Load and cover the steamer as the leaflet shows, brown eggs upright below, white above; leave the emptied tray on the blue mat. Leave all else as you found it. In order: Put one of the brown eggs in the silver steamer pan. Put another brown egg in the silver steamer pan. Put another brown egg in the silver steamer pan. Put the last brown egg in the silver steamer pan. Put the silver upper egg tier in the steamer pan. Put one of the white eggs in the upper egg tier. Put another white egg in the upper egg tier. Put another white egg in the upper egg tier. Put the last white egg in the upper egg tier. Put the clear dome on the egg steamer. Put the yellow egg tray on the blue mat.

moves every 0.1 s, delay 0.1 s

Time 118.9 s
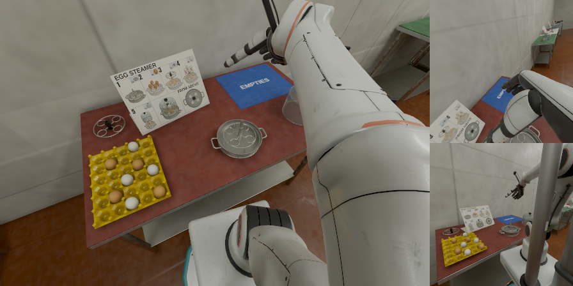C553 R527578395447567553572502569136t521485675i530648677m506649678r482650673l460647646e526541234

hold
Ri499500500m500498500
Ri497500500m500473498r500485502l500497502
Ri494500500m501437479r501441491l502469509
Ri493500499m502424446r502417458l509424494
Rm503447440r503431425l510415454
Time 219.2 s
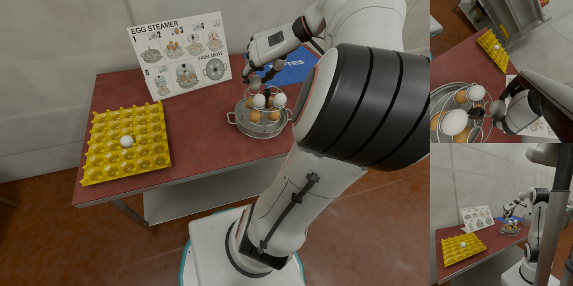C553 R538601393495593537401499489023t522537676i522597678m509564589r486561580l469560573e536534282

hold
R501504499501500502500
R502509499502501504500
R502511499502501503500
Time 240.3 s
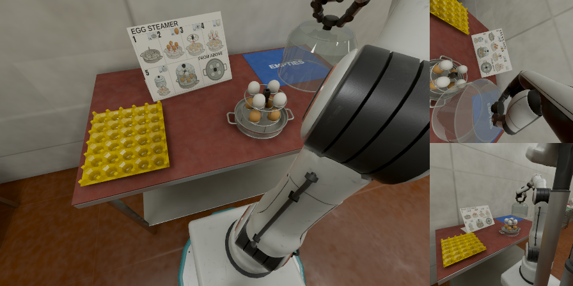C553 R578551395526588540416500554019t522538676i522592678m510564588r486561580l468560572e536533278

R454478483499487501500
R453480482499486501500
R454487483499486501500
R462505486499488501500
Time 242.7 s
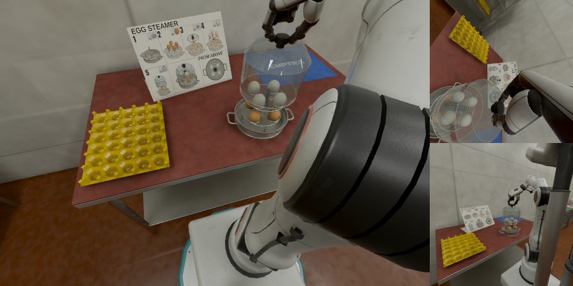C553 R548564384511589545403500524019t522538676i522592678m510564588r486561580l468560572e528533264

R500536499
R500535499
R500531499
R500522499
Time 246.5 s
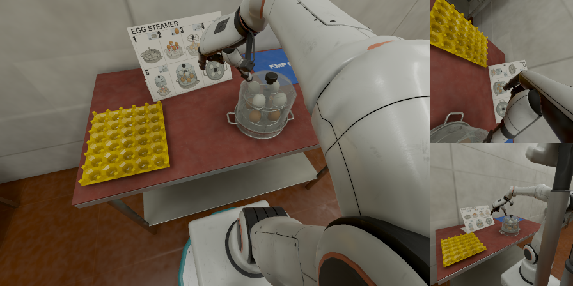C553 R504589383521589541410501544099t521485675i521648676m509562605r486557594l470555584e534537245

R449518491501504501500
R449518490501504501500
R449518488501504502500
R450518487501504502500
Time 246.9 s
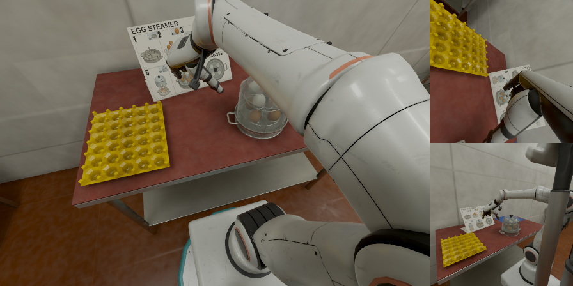C553 R482596379525588540414501551099t521485675i521648676m509562605r486557594l470555584e542536249

R450519487501504501500
R451519486500504501500
R450519484500504501500
R451519484500504501500
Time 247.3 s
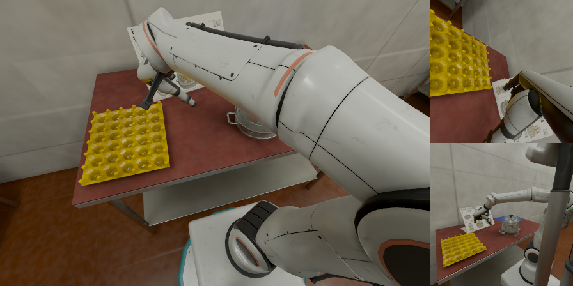C553 R461604373528588538418501558099t521485675i521648676m509562605r486557594l470555584e542534259

R452519483500504501500
R454519483500504501500
R454518482500504501500
R454518482500505501500
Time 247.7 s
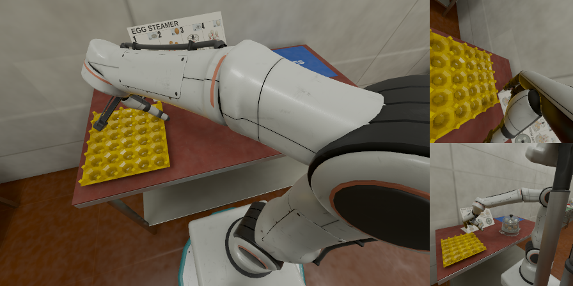C553 R440612366531588536423501564099t521485675i521648676m509562605r486557594l470555584e533533270

R453518482500505501500
R456518483500504501500
R462517485500504501500
R476517489500503501500
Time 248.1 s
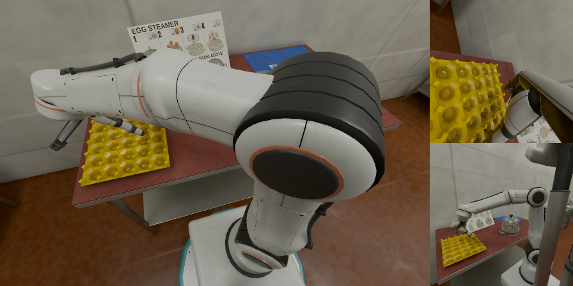C553 R421620359533588533428501570099t521485675i521648676m509562605r486557594l470555584e517534277

R491516493500502500500
R500509497
R501503499500500501500
hold
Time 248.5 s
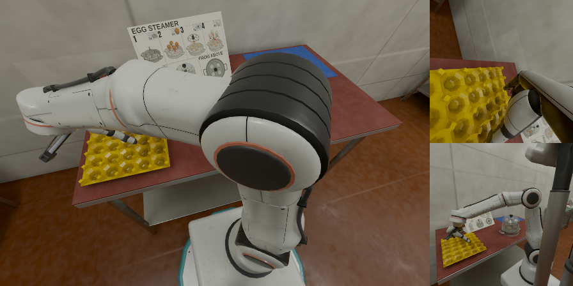C553 R418625357534588533430500571099t521485675i521648676m509562605r486557594l470555584e514535278

hold
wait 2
R502499499
hold
R502498500
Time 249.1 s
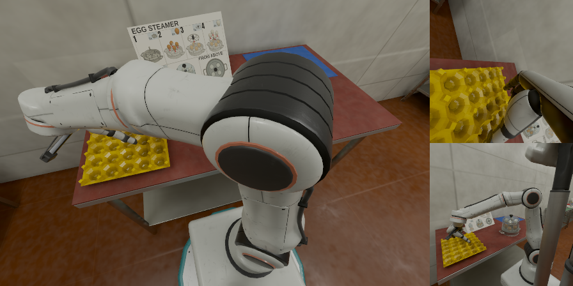C553 R418625357534588533430500571099t521485675i521648676m509562605r486557594l470555584e514535278

hold
R501499500
hold
R501504500
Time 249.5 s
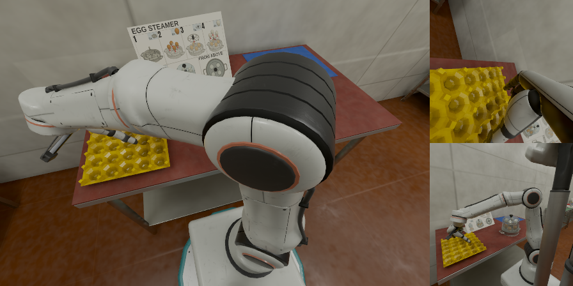C553 R418625357534588533430500571099t521485675i521648676m509562605r486557594l470555584e514535278

R502513500
R503519500t500509501i500495501
R502519500i500490502
R501514500t500508501i500491501
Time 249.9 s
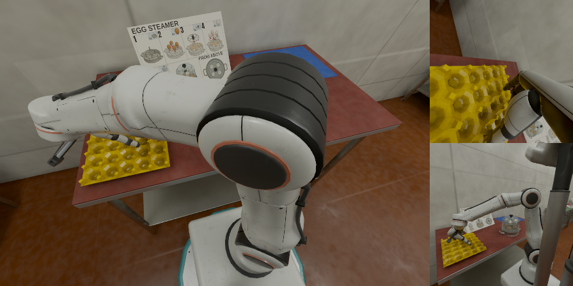C553 R419632357534588533430501571089t521492676i521642678m509562605r486557594l470555584e512535279

Rt500501500i500494500
Rt501505501i500497501
Rt501514502i500490502m500500497r500501497l500501498
Rt501521503i500483503m500500495r500500496l501500496
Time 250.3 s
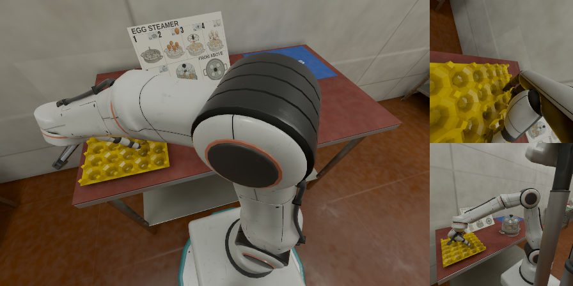C553 R419633357534588533430500571086t521493676i521639678m509562604r486557593l470556584e512535279

Rt501522503i501480503r500500496l501501496
Ri501479503m500500495r500500496l501501496
R501500500m500500496r500500496l501501496
Rm500500496r500500496
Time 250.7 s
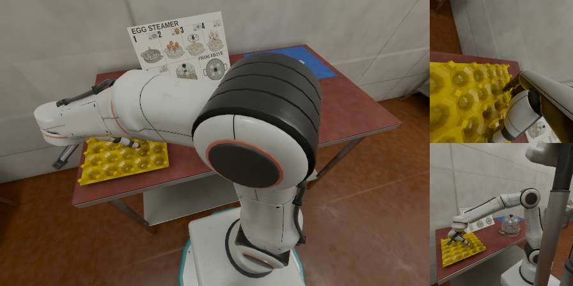C553 R419633357534588533430500571084t521495677i521639678m509562598r486557588l470557578e512535279

Rm500500496r500501496l500501497
Rm501500496r500501496l500501497
Rm501500496r499501496l500501497
Rm500501496r499501497l500501497
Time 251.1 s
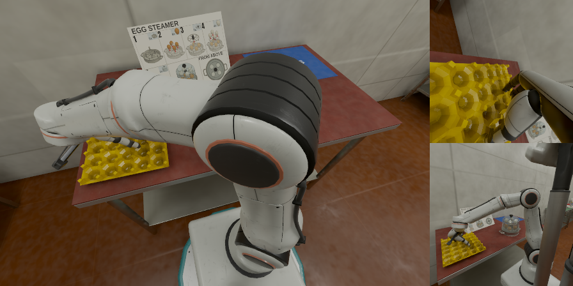C553 R419633357534588533430500571084t521495677i521639678m509562593r486558583l470558575e512535279

R502494500
R502484500m500502498r500502498
R503470502
R507458506
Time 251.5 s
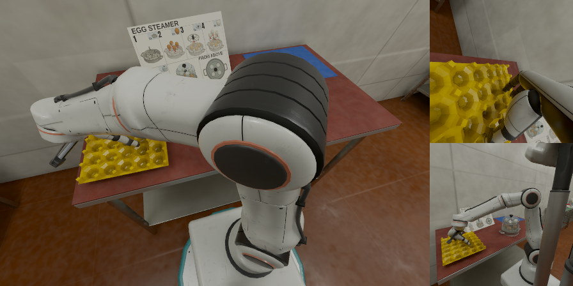C553 R419627357534588533430500571085t522495677i521639678m509564589r486560580l469559573e515535278

R515456513r499502499
R524459521
R528463525
R530462527500499500500
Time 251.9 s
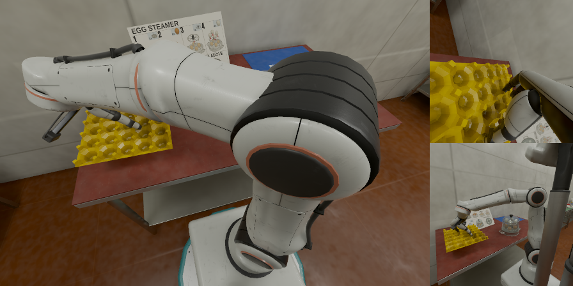C553 R428609365533588533430500571085t522495677i521639678m509564589r485561580l469559572e523533275

R529463525
R530462526
R530462526
R529464525
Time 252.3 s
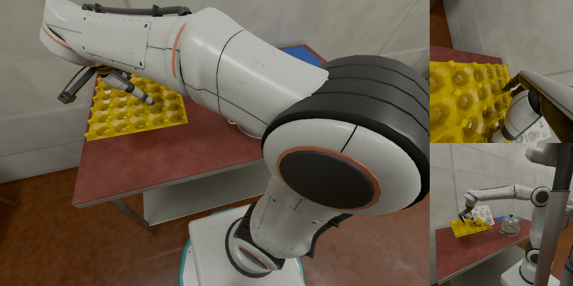C553 R440594376533589533429501570085t522495677i521639678m509564589r485561580l469559572e528533273

R530462526501500500500
R529464525
R529464525
R527467523
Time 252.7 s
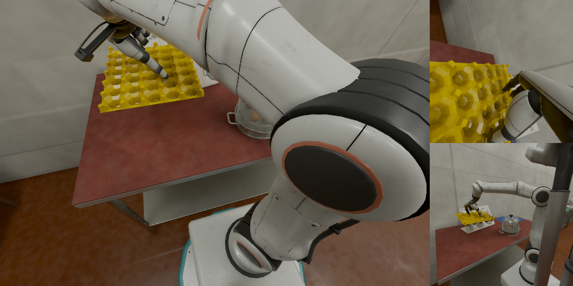C553 R453578387532589533428500570085t522495677i521639678m509564589r485561580l469559572e529533273

R523471521
R517479515
R511487508
R505493502
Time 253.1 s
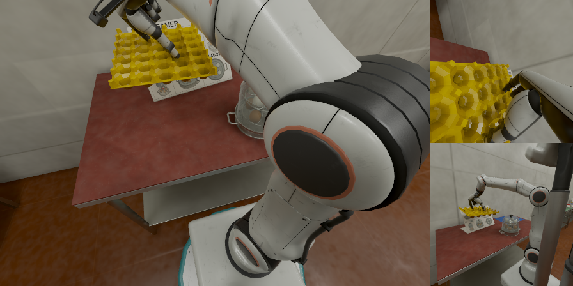C553 R460569394532589533429500570085t522495677i521639678m509564589r485561580l469559572e528533275

Rt499520502i501478503
hold
R501500500
B500497500
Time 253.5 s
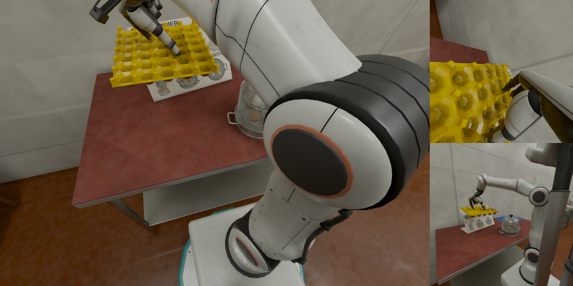C553 R460568394533588533429500570085t521495677i522639678m509564589r485561580l469559572e528533275

B500490500
B500479500
B500467500
B501457500
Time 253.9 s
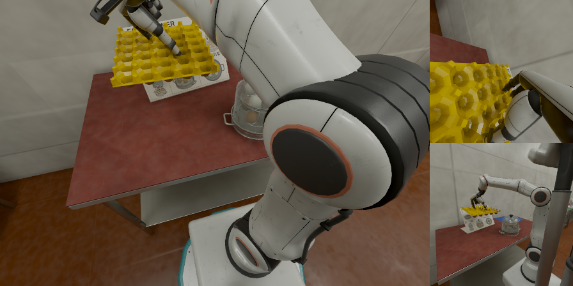C553 R461568395533588533429500570085t521495677i522639678m509564589r485561580l469559572e529533275

B501449499
B500442499
B500438499
B501436499
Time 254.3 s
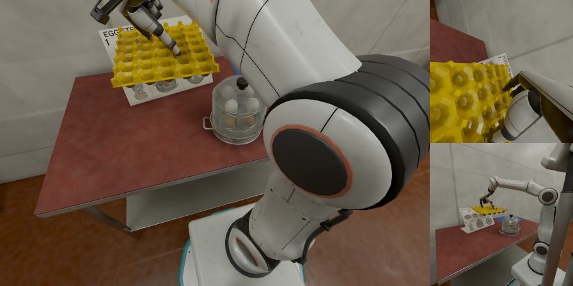C553 R460568395533588533429500570085t521495677i522639678m509564589r485561580l469559572e528533275

B501436499
R500499499500499500500 B500435500
B500438499
B500443499
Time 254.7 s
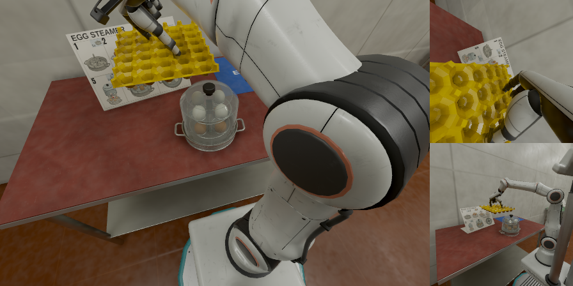C553 R460568394533588534428500569085t521495677i522639678m509564589r485561580l469559572e528533275

B501452499
R500499499 B501460500
B500469500
B500480500
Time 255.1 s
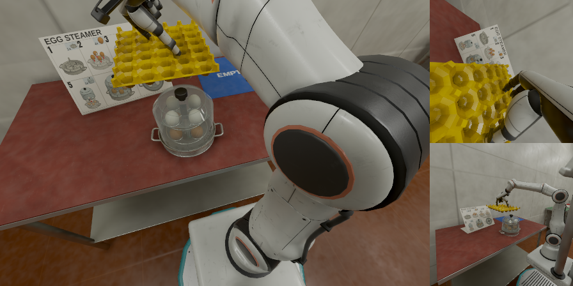C553 R460568394532589533428500569085t521495677i522639678m509564589r485561580l469559572e528533274

B500491500
hold
hold
hold
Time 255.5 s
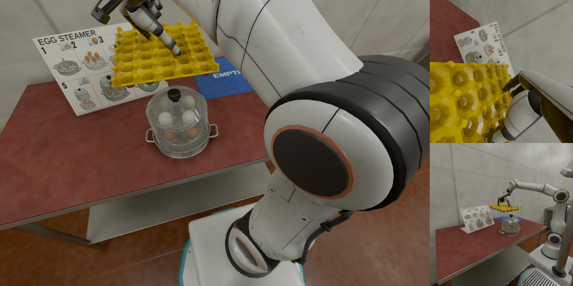C553 R460568395533588534428500569085t521495677i522639678m509564589r485561580l469559572e528533274

hold
R504491503
R508485508
R518494520
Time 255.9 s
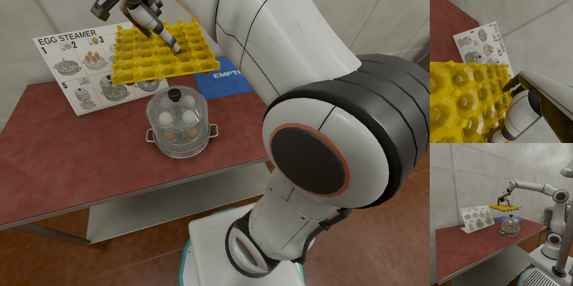C553 R462565396533588534428500569085t521495677i522639678m509564589r485561580l469559572e528533276

R528510531
R533517538
R534517539
R534517538
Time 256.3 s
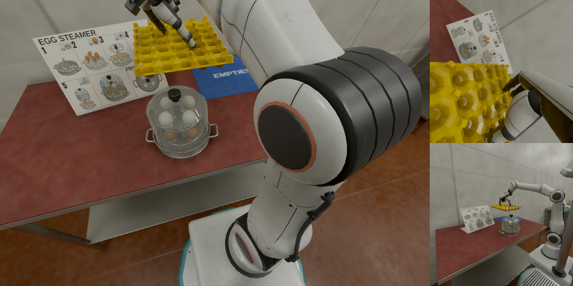C553 R474571411532589533428501569085t521495677i522639678m509564589r485561580l469559572e526534281

R534517538
R533517538
R534517538
R534517538502499500500
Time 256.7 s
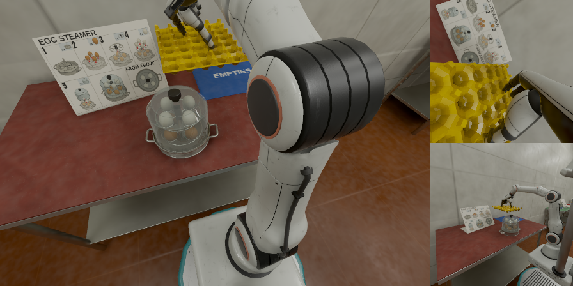C553 R488579428532589533428501569085t521495677i522639678m509564589r485561580l469559572e525535290

R534517538
R533517538
R533517538501500499500
R533517538
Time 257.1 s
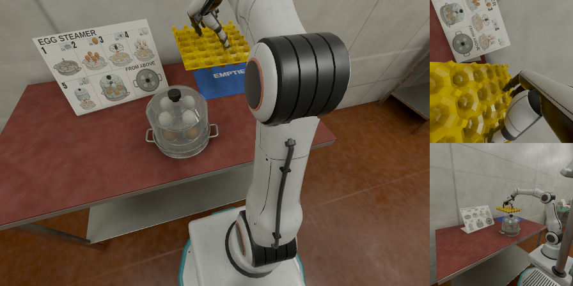C553 R503587446532589533427501569085t521495677i522639678m509564589r485561580l469559572e526539304

R532516537
R533517537
R531519536
R529524533
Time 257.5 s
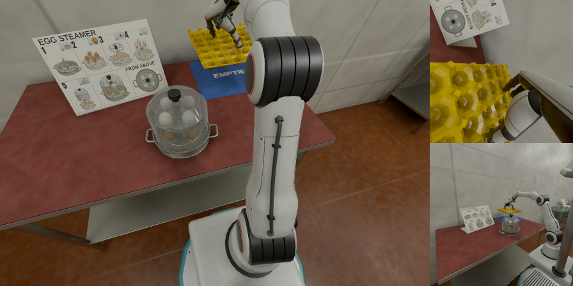C553 R516596462532589533427501569085t521495677i522639678m509564589r485561580l469559572e528547319

R525530528
R518535521
R511539514
R505540507
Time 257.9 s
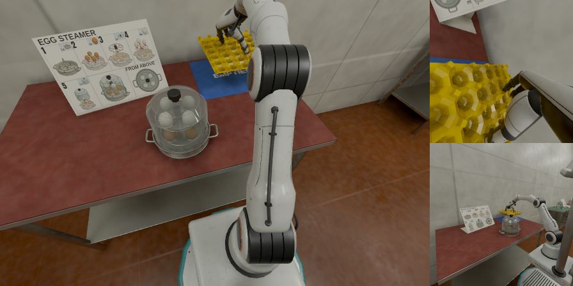C554 R525611472532589533427501569085t521495677i522639678m509564589r485561580l469559572e531554328

R502540502
R500532499
R499522498
R499510498
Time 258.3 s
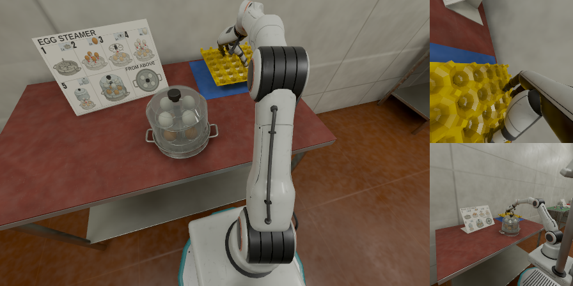C554 R526625473533588534427500569085t521495677i522639678m509564589r485561580l469559572e531555329

hold
hold
hold
hold
Rt501520502
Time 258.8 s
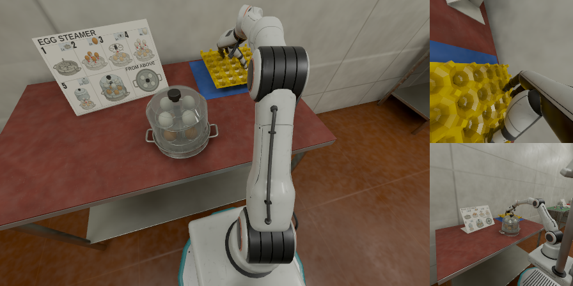C553 R525626473532588534427500568085t521495677i522639678m509564589r485561580l469559572e531555329

R499498499
hold
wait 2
R500505499
R501511498500499500500
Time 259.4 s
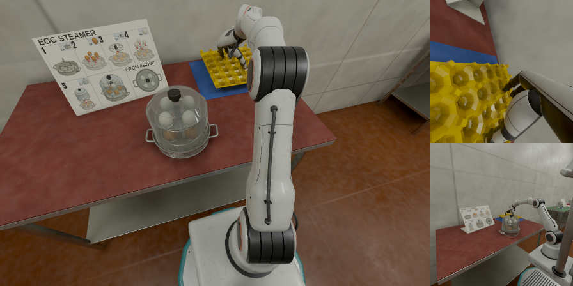C553 R525626473532588534427500568085t522495677i522639678m509564589r485561580l469559572e531555329

R501512498
R500509499t500515502i500484502
R500506499t500505501i500495501
R500503499t500499500i500501500
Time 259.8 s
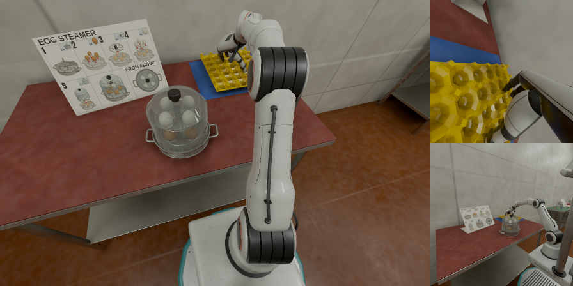C553 R525632473532588534427500568086t522495677i522639678m509564589r485561580l469559572e531556330

Rt500499500i500501500
Rt500498500i500501500
Rt500498500i500502500
Rt500495499i500505499m500499502r500499502l500499502
Rt500493499i500506499m500499508r500500505l501497504
Rm500499508r500498505l501497508
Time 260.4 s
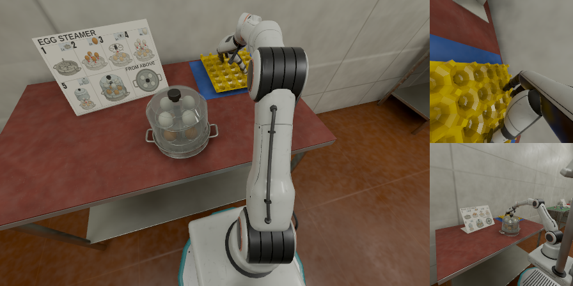C553 R525632473532588534427500568094t522489676i522645677m509564591r486560581l469558574e531556330

Ri500502499m499500509r501495506l500499505
Rm499499507r500497506l500500503
Rm500499507r500498505l501500502
R500492499m500499504l501500502
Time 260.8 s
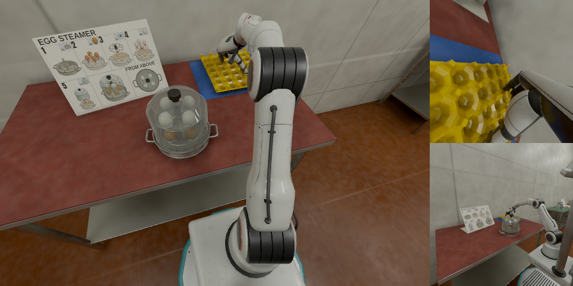C553 R525632473532588534427500568097t522485675i522643678m509562602r486556589l469556580e531556330

R500482499r500500503l501500502
R500470499l500500503
R500462499r500501502
R501456498r500501502
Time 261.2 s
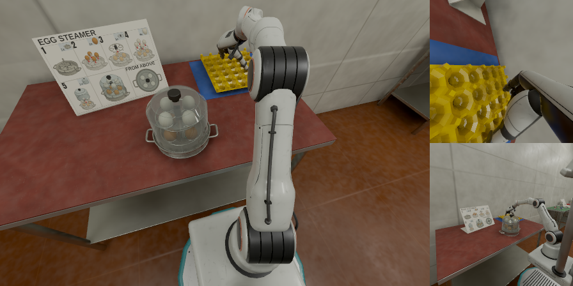C553 R525623473532588535426500568096t522485675i522643678m509562605r486556593l469556583e531554328

R501453496l501500501
R504453488
R506459478
R510468468
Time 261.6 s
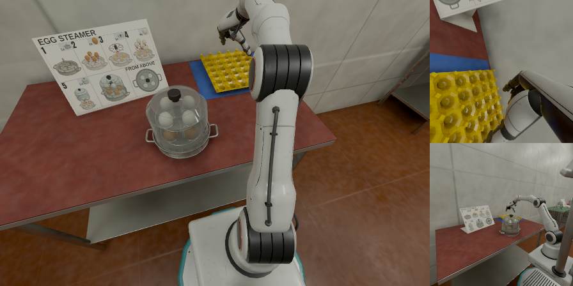C554 R526604469532588535426500568096t522485675i522643678m509562605r486557594l470556585e532550323

R512477460
R512484458
R512487458
R509491467
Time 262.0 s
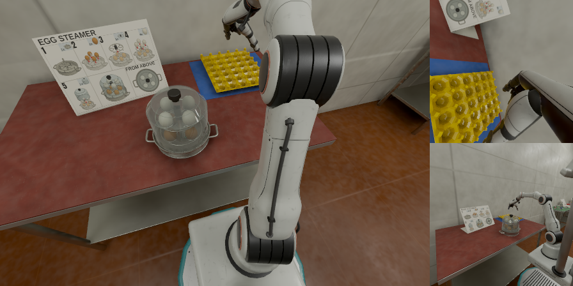C553 R531594453532588536426499568096t522485675i522643678m509562605r486557594l470556585e533540306

R507494476
R504497486
R502499494
hold
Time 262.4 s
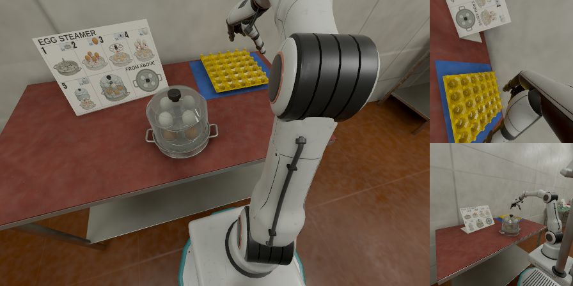C553 R533592444532588535426499568096t522485675i522643678m509562605r486557594l470556585e533538300

hold
hold
hold
hold
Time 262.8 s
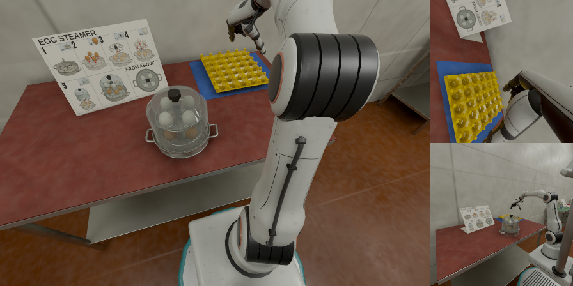C553 R533592444532588535427500568096t522485675i522643678m509562605r486557594l470556585e533538300

hold
hold
hold
hold
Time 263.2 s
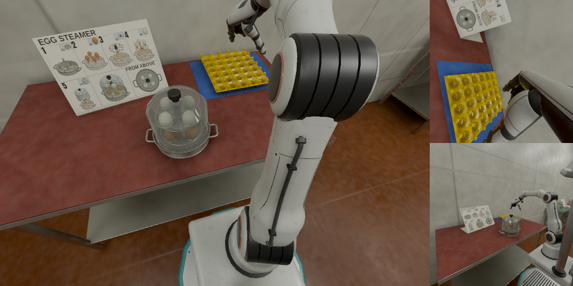C553 R533592444532588535427500568096t522485675i522643678m509562605r486557594l470556585e533538300

hold
hold
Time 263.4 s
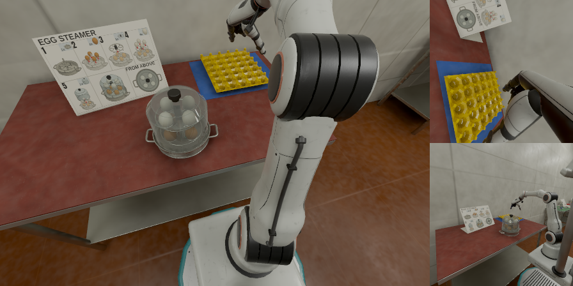C553 R533592444532588535427500568096t522485675i522643678m509562605r486557594l470556585e533538300

hold
hold
hold
hold
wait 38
done
